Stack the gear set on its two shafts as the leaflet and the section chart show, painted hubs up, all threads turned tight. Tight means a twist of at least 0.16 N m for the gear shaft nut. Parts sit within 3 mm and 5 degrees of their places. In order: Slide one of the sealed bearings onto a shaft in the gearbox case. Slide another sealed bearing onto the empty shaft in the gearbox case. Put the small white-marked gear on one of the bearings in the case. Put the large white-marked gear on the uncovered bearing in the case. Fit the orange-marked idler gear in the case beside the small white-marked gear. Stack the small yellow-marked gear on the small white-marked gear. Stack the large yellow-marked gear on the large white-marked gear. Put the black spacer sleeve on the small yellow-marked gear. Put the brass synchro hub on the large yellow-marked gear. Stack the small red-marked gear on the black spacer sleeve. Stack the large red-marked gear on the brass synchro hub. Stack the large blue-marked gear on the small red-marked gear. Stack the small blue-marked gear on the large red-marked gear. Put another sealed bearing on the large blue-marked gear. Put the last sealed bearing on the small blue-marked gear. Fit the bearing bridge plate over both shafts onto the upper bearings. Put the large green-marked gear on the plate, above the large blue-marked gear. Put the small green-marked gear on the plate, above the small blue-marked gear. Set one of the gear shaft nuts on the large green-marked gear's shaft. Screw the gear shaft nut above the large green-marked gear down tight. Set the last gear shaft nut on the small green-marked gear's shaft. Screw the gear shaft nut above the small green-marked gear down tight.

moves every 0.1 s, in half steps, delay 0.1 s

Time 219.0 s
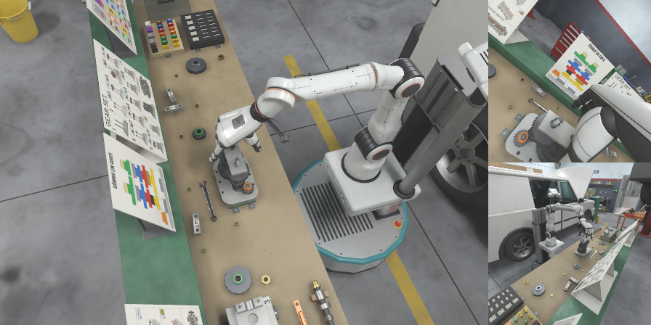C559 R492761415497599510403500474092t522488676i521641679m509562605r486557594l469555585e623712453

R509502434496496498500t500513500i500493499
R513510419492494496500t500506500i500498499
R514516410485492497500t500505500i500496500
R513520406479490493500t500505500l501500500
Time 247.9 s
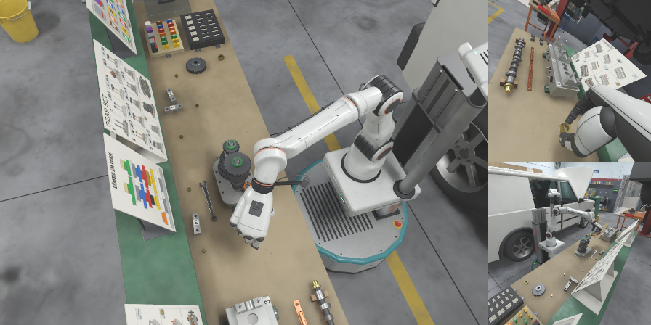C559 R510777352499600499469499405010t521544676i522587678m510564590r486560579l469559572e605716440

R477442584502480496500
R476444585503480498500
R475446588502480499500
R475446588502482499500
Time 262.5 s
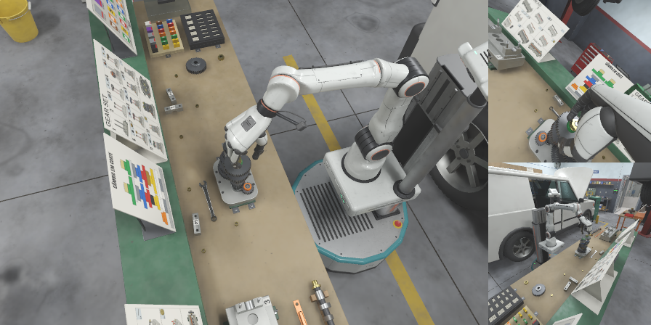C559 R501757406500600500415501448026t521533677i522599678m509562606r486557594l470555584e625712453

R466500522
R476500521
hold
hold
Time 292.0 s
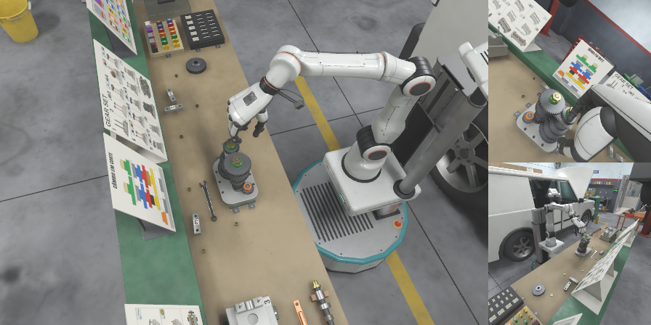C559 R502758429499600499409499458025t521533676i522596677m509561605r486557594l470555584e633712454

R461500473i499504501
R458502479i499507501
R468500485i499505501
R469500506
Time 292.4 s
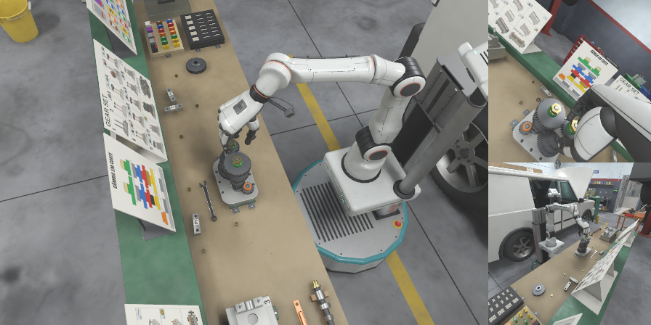C559 R495758422500600500409500458026t521533676i522599678m509562606r486557594l470555584e625712454

R469498525i500501500
R479498525i500499500
hold
hold
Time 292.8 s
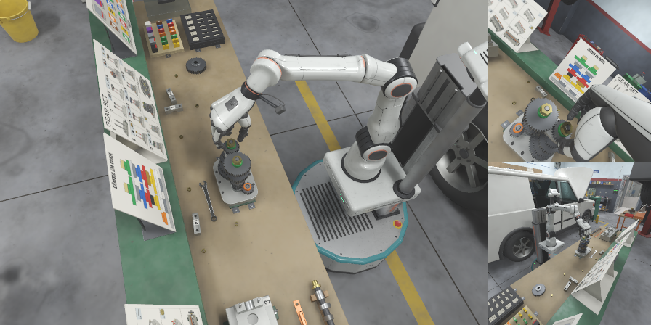C559 R489758426500600500409500458027t521533676i522600678m509562606r486557594l470555584e619712453

hold
hold
R511498504
R521498511
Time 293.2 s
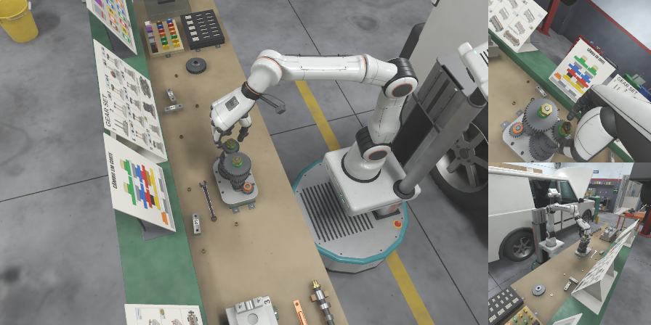C559 R490758426500600500409500458027t521533676i522600678m509562606r486557594l470555584e619712453

R518498529
R511500543
R522500541i500495499
R539500527
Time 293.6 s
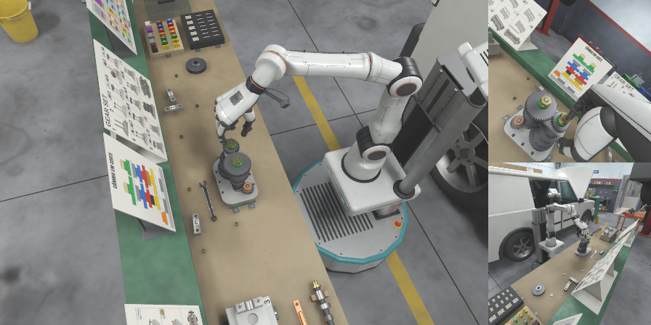C559 R493758433499600499409499458029t521533676i521604679m509562606r486557594l470555584e623712454

R551498503502500499500i500493499
R551500480i501493499
R543500471i502494499
R530500474i501499500
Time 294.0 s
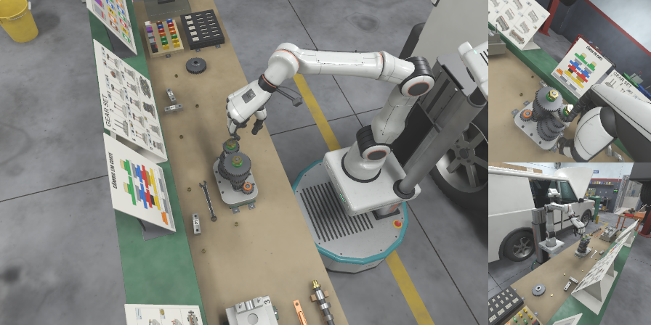C559 R503758432499600500409499459025t521533676i521597678m509561605r486557594l470555584e632712454

R507498461i500502500
R485498446i499503501
R457500452
R440500476
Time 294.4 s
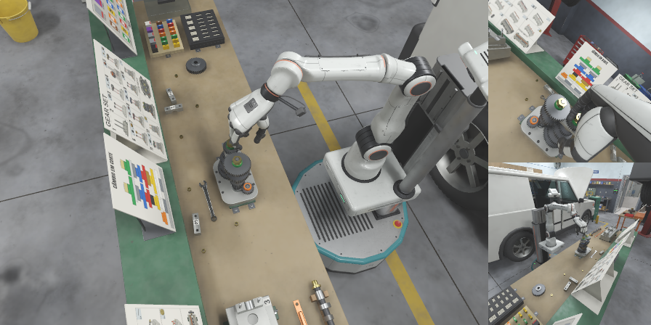C559 R502758423500600501409500458026t521533676i522599678m509561606r486557594l470555584e633712455

R438500508
R446500532
R471500528
R491498512
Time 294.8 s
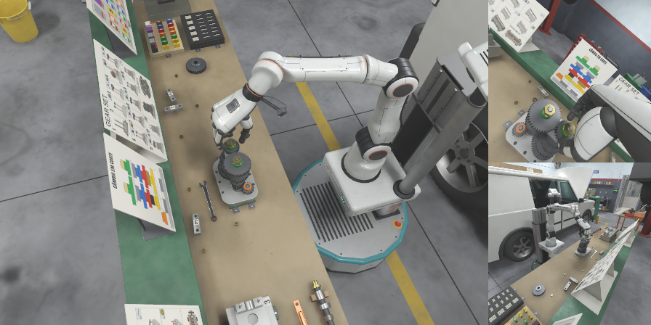C559 R490758425501600500409501458027t521533676i521600678m509561606r486557594l470555584e619712453

hold
R503498500
hold
hold
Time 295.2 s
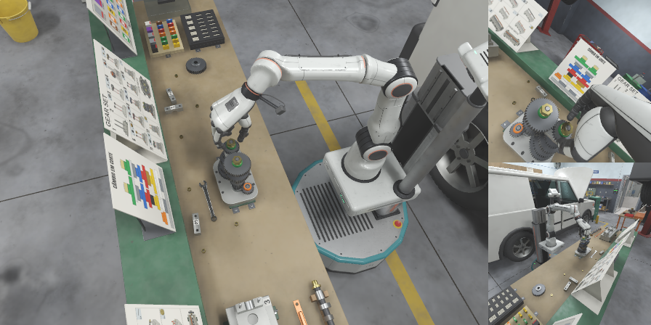C559 R490758426500600500409500458027t521533676i521600678m509561606r486557594l470555584e619712453

hold
R501498502500474500500
R501498502500446500500
R500500503500434500500
R500500500499430498500
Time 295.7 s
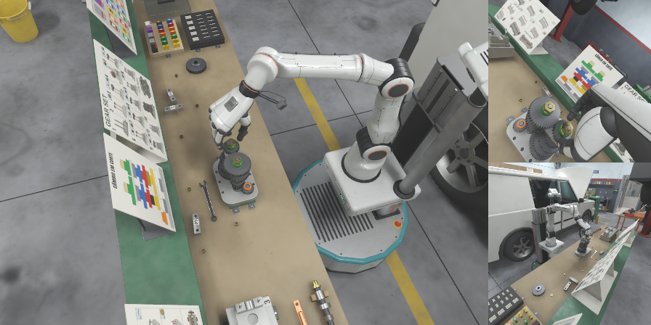C559 R490758426500600501420500441027t521533676i521600678m509561606r486557594l470555584e615712453

R500500500499432498500
R500500503498456497500
R501498502498484497500
R503498500
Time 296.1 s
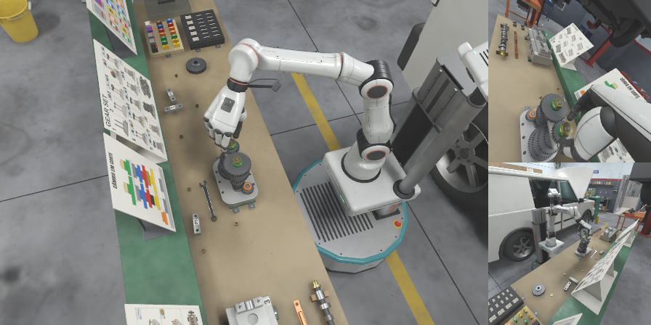C559 R489758426499600501454500411027t521533676i521600678m509561606r486557594l470555584e602715455

Rt500501501i500496500
Rt500507501i500491500
Rt500512500i501487500
Rt500513500i501487500
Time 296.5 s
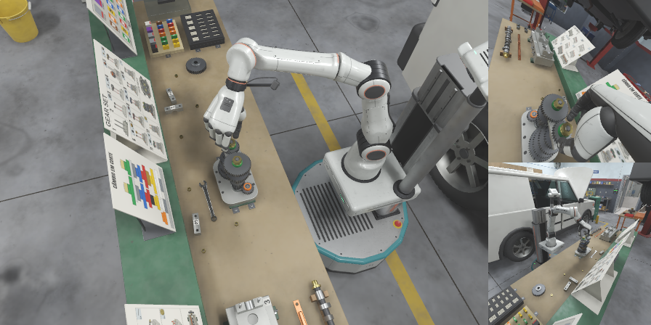C559 R489758425500600500455500411023t521534677i521596679m509561606r486557594l470555584e601716455

Rt500510500i500493500
Rt500502499i500496499
Rt501510496i502488495m500500497r500500497l501500498
Rt502517494i504480493m500499495r500500496l501501496
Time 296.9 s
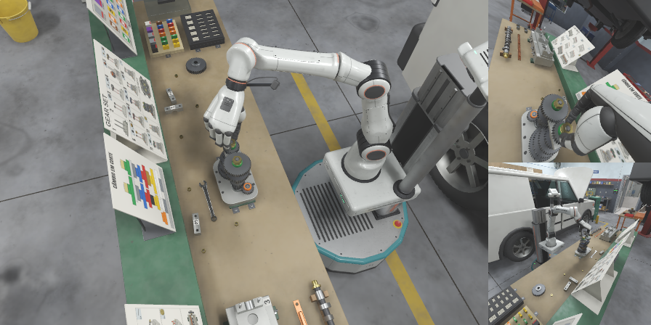C559 R489758426500600500455500411010t521543678i522588679m509562606r486557594l470555584e601716455

R501498502500502500500t502521493i504478492r500500496
R501498502500528500500m500500495r500500496l501501496
R503498500500558500500t502522493i503478492m500500495r500500496l501501497
R504498502501570502500r500501496l501501497
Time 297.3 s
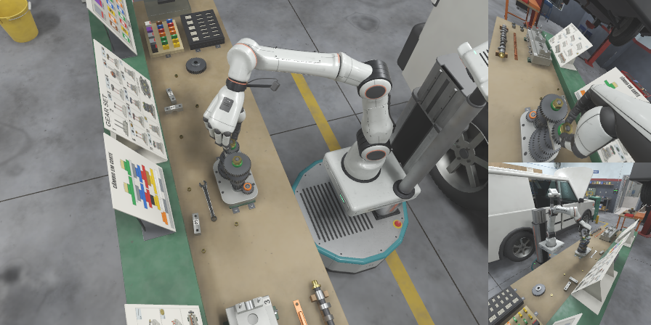C559 R489758425501600500447500415009t521543676i523586678m509561600r486557589l470557580e603715454

R504498502501570502500m500500496r500501496l500501497
R504498502502566503500t505522494m500500496r500501496l500500497
R502498503502564503500m500500496r499501496l500501497
R502498503501564502500t509521494m500500496r499501496l500501497
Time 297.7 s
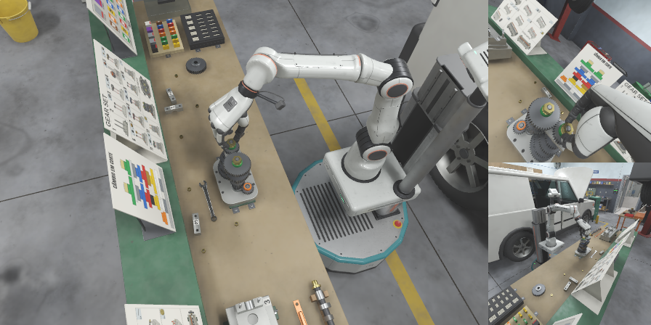C559 R489758425501600499412500453008t517544676i523586678m509561595r486558584l470558576e617712453

R502498503503560500500
R502498503504536502500t511521494m500501497r500502498l500501498
hold
Rt512521494m500502498r500502499
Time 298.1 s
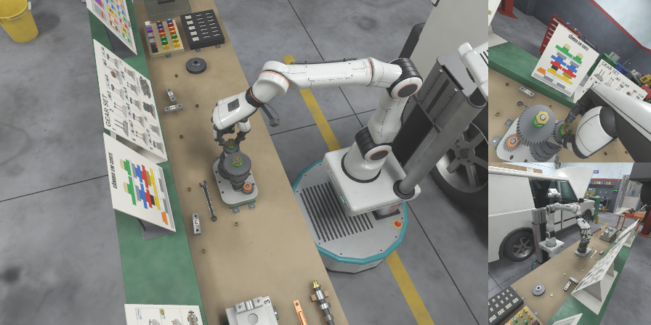C559 R489758425500600499400500490008t515544676i524586678m509562591r486559580l469559573e622712453

R504498505502502499500
Rt513522494i502479493
hold
Rt514522494
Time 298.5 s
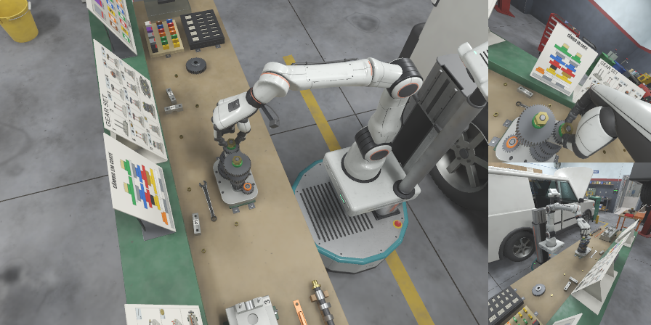C559 R489758425500600500400500491009t517544676i523586678m509564589r486561579l469560572e622712453

hold
R502498503500502500500t510516496i501483495
Rt503506499i500494499
Rt499500500i500501500
Rt499499500
Rt500498499i500501499
Rt500498500i500501500
Rt501495500i499506500m500499503r500499502l500499502
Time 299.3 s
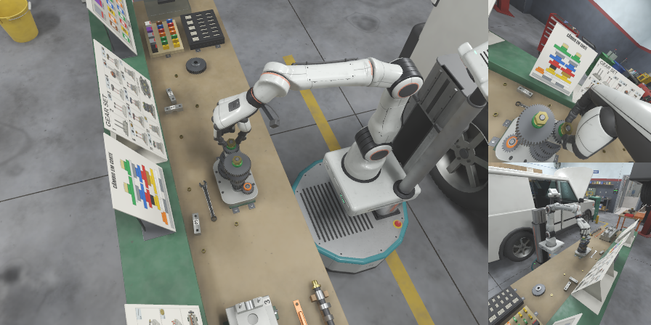C559 R489758425500600500400500491013t516542676i523589678m509564589r486561579l469560572e622712453

Rt503494501i499509500r500496505
Rt504495500i499508499m500500507r500497508l501497507
Rt504498500i499503499m500500509r500499506l501498504
Rm499500509r500500504l501498507
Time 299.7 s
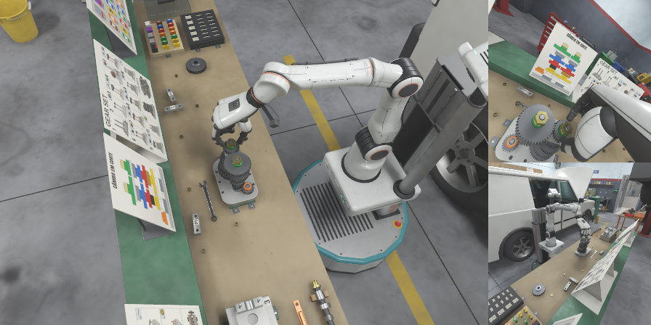C559 R489758426500600500400500491023t519536676i522598678m509563594r486557586l469557577e622712453

Rm499500504r500500503l501499506
Rm500500503r500500503
Rm500500503r500500503
Rr500500503l500500501
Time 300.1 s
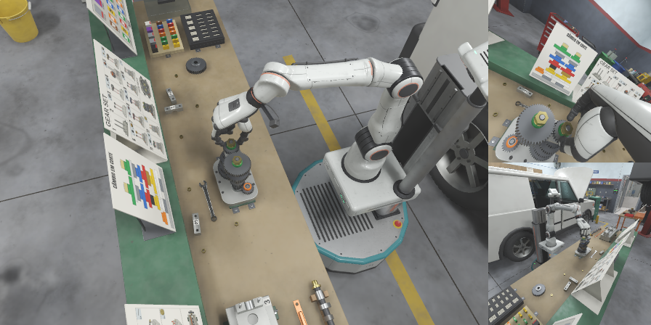C559 R489758426500600500400500491023t521536676i522598678m509562601r486557590l470556584e622712453

Rm500500503r500500503l500500501
Rm500500503
R503496500
R507484502
R514470504
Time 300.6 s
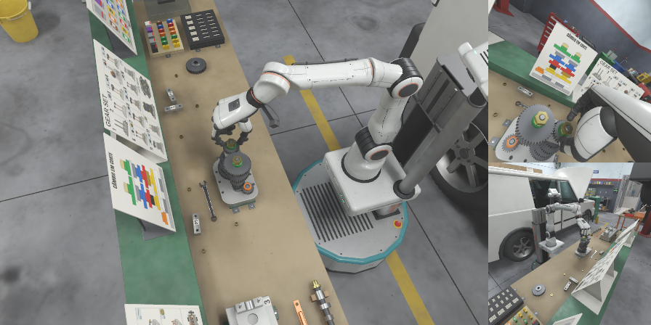C559 R489758425500600500400500491023t521536676i522598678m509562605r486557594l470556585e622712453

R529458508
R547452511
R566450516
R577456521
